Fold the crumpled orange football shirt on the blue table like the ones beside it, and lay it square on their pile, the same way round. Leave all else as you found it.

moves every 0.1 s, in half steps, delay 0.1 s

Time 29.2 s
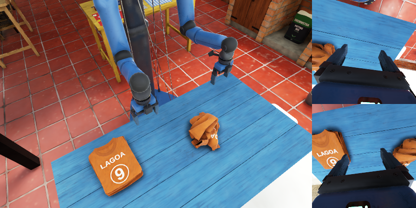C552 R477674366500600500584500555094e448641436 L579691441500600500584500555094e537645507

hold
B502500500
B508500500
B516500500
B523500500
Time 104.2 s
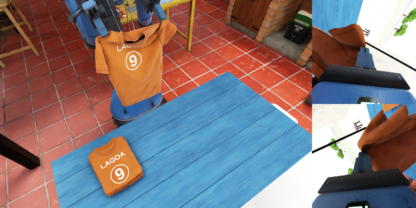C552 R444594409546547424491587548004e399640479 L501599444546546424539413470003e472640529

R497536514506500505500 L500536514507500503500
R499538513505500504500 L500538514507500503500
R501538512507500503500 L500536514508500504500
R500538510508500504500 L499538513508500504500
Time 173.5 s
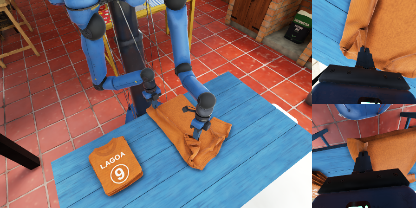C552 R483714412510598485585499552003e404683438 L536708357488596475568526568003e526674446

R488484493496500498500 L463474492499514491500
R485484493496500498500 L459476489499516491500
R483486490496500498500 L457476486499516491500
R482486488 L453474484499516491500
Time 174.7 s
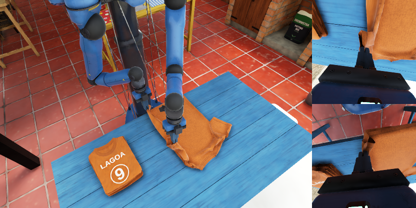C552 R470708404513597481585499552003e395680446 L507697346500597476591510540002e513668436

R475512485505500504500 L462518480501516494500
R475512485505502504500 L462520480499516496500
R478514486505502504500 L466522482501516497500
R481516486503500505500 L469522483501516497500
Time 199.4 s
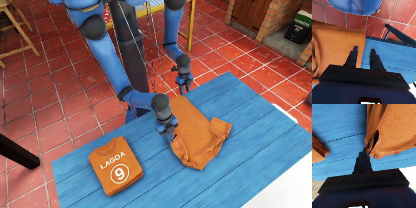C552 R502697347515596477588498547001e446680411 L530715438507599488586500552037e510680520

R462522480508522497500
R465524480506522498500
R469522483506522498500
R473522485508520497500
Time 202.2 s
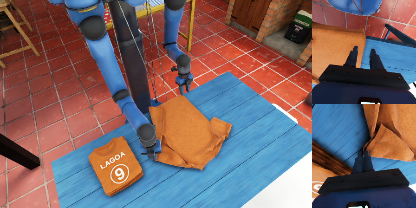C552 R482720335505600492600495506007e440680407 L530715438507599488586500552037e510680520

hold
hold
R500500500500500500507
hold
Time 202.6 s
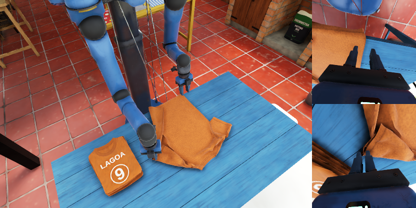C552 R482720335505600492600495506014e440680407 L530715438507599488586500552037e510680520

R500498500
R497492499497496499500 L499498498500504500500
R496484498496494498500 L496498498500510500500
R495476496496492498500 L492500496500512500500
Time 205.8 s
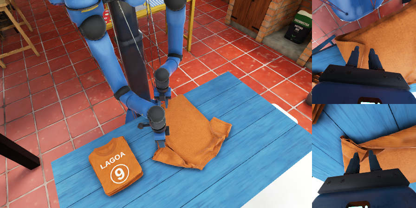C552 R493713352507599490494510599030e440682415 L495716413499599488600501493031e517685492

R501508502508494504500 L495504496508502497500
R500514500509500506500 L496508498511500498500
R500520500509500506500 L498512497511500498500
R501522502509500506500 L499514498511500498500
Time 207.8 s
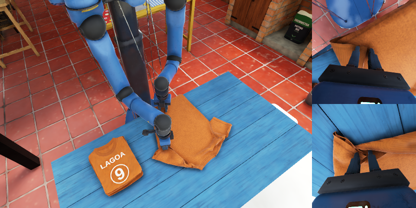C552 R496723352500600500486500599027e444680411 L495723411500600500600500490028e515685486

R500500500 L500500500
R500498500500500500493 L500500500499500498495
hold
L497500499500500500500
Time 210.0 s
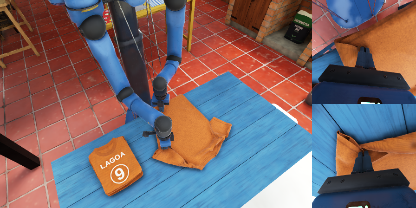C552 R496723351500600500486500599004e445680410 L493723412500600500600500490003e515685485

hold
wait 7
R500498500 L500500500
R500496500498500497500 L500498500497498502500
R501494497495502496500 L497496499493498505500
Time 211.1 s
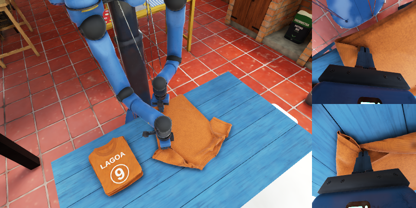C552 R496723350500600500486500599003e444680410 L493723411500600500600500491003e515685486

R498490497495502496500 L496492501491496504500
R496484498495502496500 L496488501491496504500
R495480496495502496500 L494484502489498505500
R494478495495502496500 L493482505492498506500
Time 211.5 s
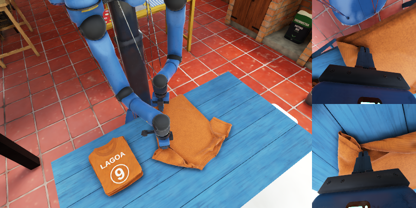C552 R496721350503600496487504599003e443681411 L492721411497600494600502493003e516685488

R494476495493502497500 L492480503492496506500
R494474495493502497500 L492480503491496504500
R496484498 L497488502
hold
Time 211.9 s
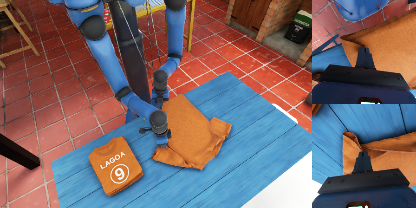C552 R495715349506599492489509599003e442681412 L490717412494599486600506495003e517685492

hold
L500500500
hold
R500498500
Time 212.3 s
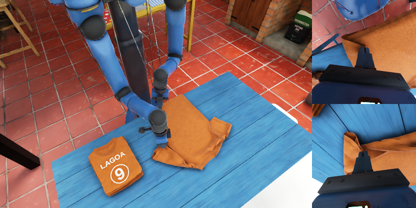C552 R494715348506599491489509599003e442681412 L490717412494599486600506495003e517685492

R499496498499502498500 L498496501499498503500
R498486489499506498500 L489486502497494507500
R495474482499510498500 L478476503495492511500
R493470476498512497500 L472472502495490513500
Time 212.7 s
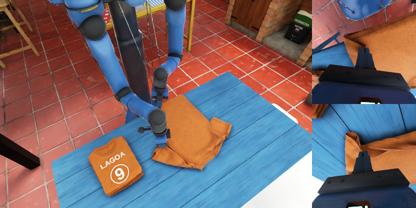C552 R494713347506599491492510599003e442681411 L489715413491598484600509498003e518685493

R493474476498512497500 L472474502496490515500
R493476476498512497500 L472478502496490515500
R494478477498512497500 L473480499495488513500
R494482477498512497500 L472482498495488513500
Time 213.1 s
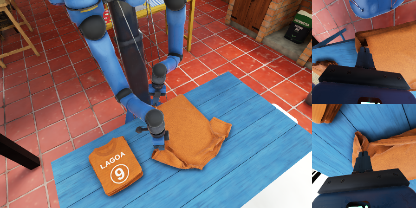C552 R492707342508599488501511599003e443680408 L483709413482596479598519505003e518685493

R495486475498512497500 L473486496495490513500
R495490475498512497500 L475490495495490513500
R495494475498512497500 L474494494496490515500
R495500475499514498500 L473498492499490513500
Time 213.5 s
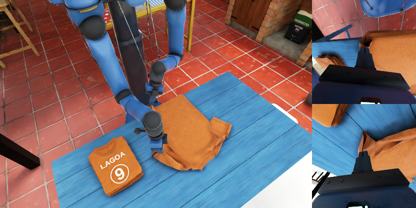C552 R491704335509599486512513598003e444678404 L476706412473593473594531513003e519685495

R496502473502516499500 L472502490501488509500
R496506473502516499500 L469504490503488508500
R495510472502516499500 L469506490504490509500
R495510472503516498500 L469510487504490509500
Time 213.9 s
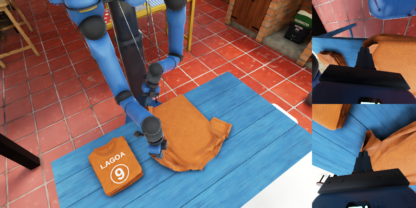C552 R490705330509599486523512597003e445677401 L470707410470591473591536521003e518685493

R498512472503516498500 L469512487504488509500
R496514473502516499500 L470512489504488509500
R497514475502516499500 L472512488504488509500
R498516479502516499500 L476512490504490509500
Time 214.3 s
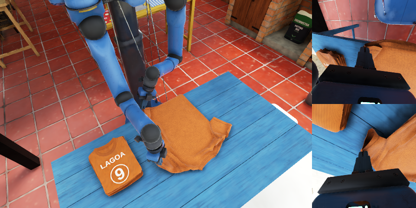C552 R490708324508599487534509593003e446675397 L464710407466590473586541530003e517685490

R498516482502516499500 L479512490503490508500
R497516485503512501500 L483514492503490508500
R498516487504510502500 L485514493503492505500
R498518489504508502500 L487514495503494505500
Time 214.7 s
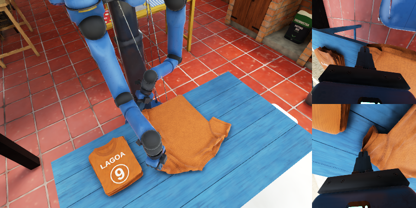C552 R489712320507599489544507590003e446674394 L459713405463589473581545538003e516685488

R498518489503508501500 L487514495503494505500
R498520489503508501500 L489516495503494505500
R497522492506508501500 L491516497503496505500
R499522496506508501500 L491518497505494504500
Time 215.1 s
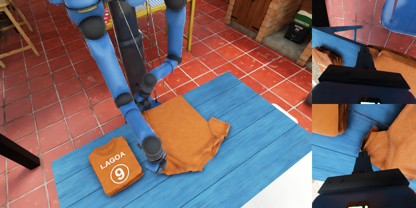C552 R489717318505600492549505587003e447672392 L456717404461588473578547542003e516685487

R499520496504506502500 L493518497504494502500
R499512498501504502500 L496510498501496502500
R500504500
hold
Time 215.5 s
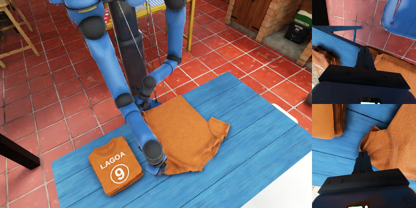C552 R488720317504600494553503585003e448671390 L455720403461588474575547546003e515685487

hold
hold
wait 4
R500490500499504498500 L501494502
R500480500499506498500 L501488502
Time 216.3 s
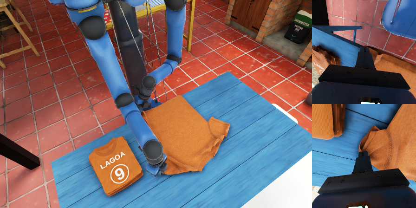C552 R489720317504600494553503585003e448671390 L455720403461588474575547546003e515685487

R503474501499508498500 L501486502
R504472502499508498500 L501486502
R508472504498508497500 L501486502498500501500
R509472506498510497500 L504484502
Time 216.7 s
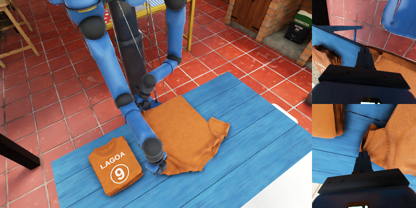C552 R489715317505600493558503582003e448671390 L456717403461588474575547546003e515685487

R510470508498510497500 L505484504
R511470509498510497500 L506484505
R515470511498512497500 L506484505
R519470514498512497500 L509486506497502499500
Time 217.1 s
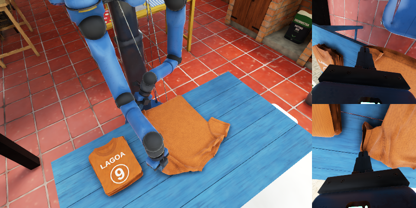C552 R491709319507599490564503577003e448672391 L457713404460588473575548545003e516685487

R523470516498512497500 L510486508
R526472516499512496500 L511486509
R528474520499512496500 L513486508
R529474521498512497500 L515486507498500501500
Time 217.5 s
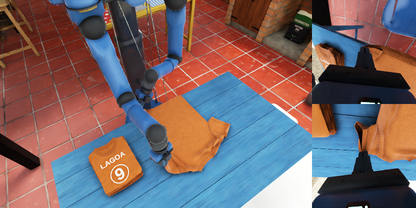C552 R496703322509599488571502571003e450672393 L459710405460587472576549544003e516685489

R533478523498512497500 L516488509
R536480524498512497500 L516490513
R537484526498514497500 L516492513
R538486527498514497500 L518494512497500499500
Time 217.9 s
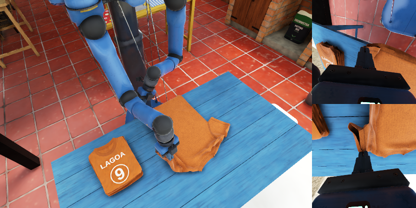C552 R503698327510598486577501564003e453672394 L462708407460587472575549543003e518685492

R539490529498512497500 L518494512
R542494529498512497500 L519496514
R542498529499514498500 L519500514499500503500
R541502528500512500500 L518502512
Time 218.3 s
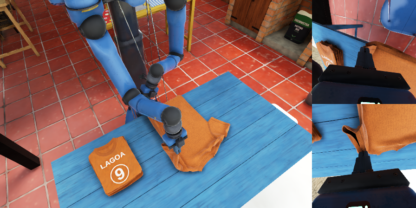C552 R512695334511598483583501556003e457671397 L466706410460587470576550543003e519685496

R539506529499512503500 L520504511499500503500
R539510529501512504500 L520504511499500503500
R537512526501512504500 L518506512499500503500
R534516525501512504500 L516510513499500503500
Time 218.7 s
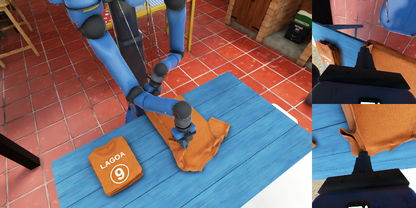C552 R521697340507598482588502547003e462670400 L471707413458586470574552543003e521684501

R533518523501512504500 L515512511
R530522523501512504500 L514512510499500503500
R528524520499512503500 L513512508
R527524518499512503500 L512514507499500503500
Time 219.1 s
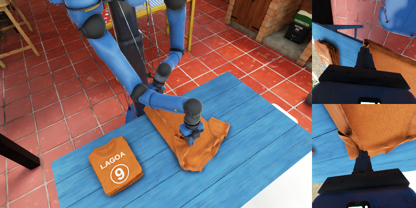C552 R528701345502598482592506539003e467668401 L474710415456585470573553542003e521684506

R523526516501510504500 L510514508499500503500
R520528515501510504500 L510514508499500503500
R516528513501510502500 L509516506499498503500
R514528510501510502500 L505516504
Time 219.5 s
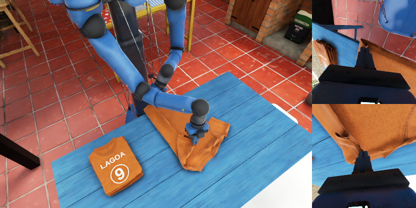C552 R534707349497598482595509531003e470667402 L477713417454584470572555542003e521683510

R510528508499510503500 L504514502498500501500
R509526506499510503500 L504514502499500503500
R506526505499508503500 L504514502499500503500
R505526504499508503500 L502514503
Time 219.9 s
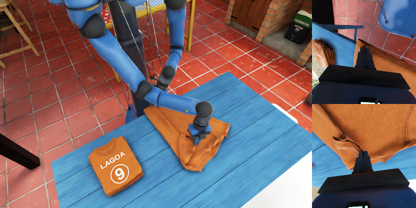C552 R536713351494598483597510524003e473665403 L478716417453583469571556542003e521682513

R502524503499508503500 L501512502499500503500
R501520502501506502500 L500510500
R500512500 L500506500
R500502500500502500500 L500502500
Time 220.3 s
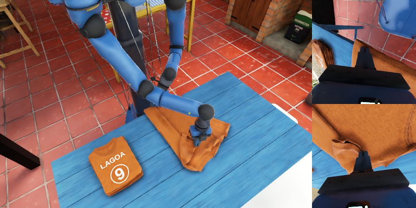C552 R537719352491598483598512518003e474664403 L478719418452582469570557542003e521682514

hold
hold
hold
R498500501500500500510 L500500500500500500510
R498500501500500500506 L500500500500500500506
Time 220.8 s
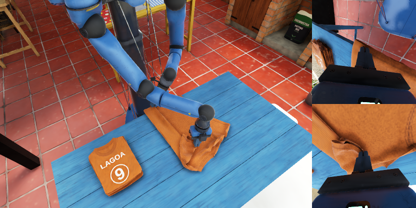C552 R537719352491598483598512518003e474664403 L478720418452582469570557542003e521682514

R500500500
hold
hold
hold
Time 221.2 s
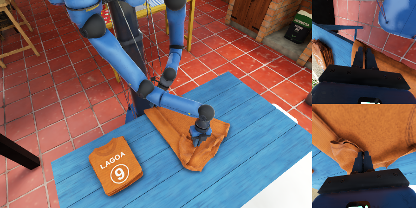C552 R537719352491598483598512518007e474664403 L478720418452582469570557542008e521682514

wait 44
R500500500500500500506 L500498500500500500506
hold
hold
hold
R500498500500500500507 L500500500500500500507
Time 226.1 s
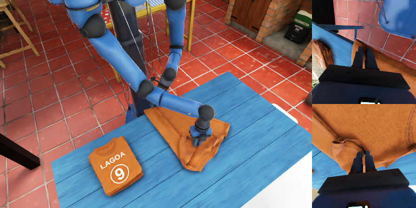C552 R537719352490598483598512518013e474664403 L478719418452582469570557542013e521682514

hold
hold
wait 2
R500492500499498498500 L502492503501500497500
R503484501498496497500 L505484504500500493500
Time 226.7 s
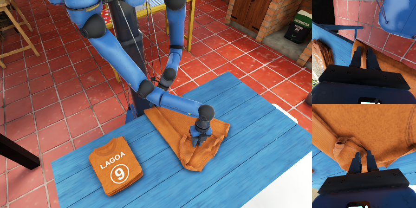C552 R537719352490598483598512518020e474664403 L478719418452582469570557542020e521682514

R507474503498496497500 L509476506502500492500
R508468504498496497500 L511470509502500492500
R509468503499498496500 L515474511502500492500
R508474504499496496500 L518482512503500491500
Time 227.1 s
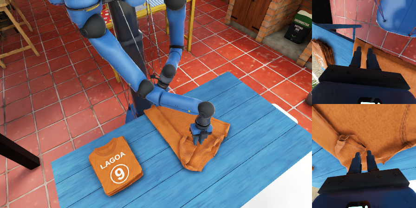C552 R539714352494598481597510520020e474665403 L480714419457585469573553542020e521682514

R508480504498490497500 L520490511503498491500
R508486504499484498503 L517496510505498489503
R508488504500482500500 L520500511505500487500
R506490505500482500500 L521502510504500488504
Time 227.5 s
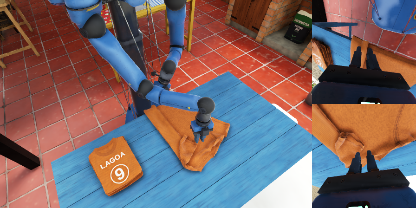C552 R540710353497598480596508527020e474665404 L484712422463588471577546544020e522682514

R506492505500482500500 L522502511505498489500
R506492505500482500500 L526502514505498489506
R506490505500484500500 L528500512504500488500
R505492507500484500500 L528502512505500487500
